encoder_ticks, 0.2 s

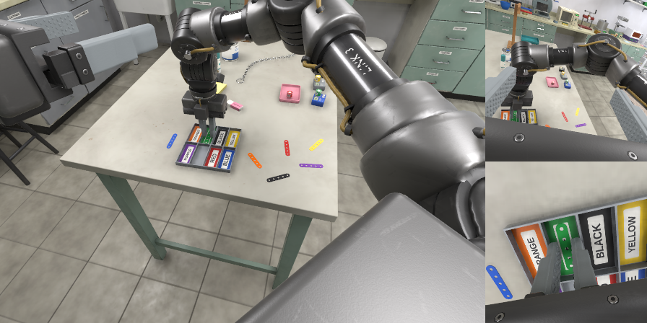R joints 104 24 -124 71 -67 22 4, 627 -295 19, -1 2 -100, -73 -69 0, 14. L joints 97 18 -51 135 -62 -32 -39, 409 -86 415, 40 -91 -11, -91 -41 7, 110. Torso joints 620. Camera 114 -46 514, 54 -39 -74, -59 -81 0
3230,2326,633,2856,1291,2300,2092,14,3156,2248,1467,3585,1346,1681,1599,110,620

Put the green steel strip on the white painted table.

3225,2325,632,2853,1295,2297,2091,14,3155,2248,1467,3584,1346,1681,1598,110,620
